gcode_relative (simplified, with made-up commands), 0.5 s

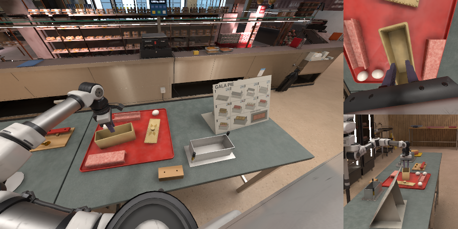R 728 115 972, 1 0 -100, -100 1 -1, 26. Base. Camera 247 -31 1439, 67 -27 -69, -37 -93 0

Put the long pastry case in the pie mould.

G91 G1 X-0.8 Y-0.8 Z-17.6 A0.0 B0.0 C-0.2 S25.6
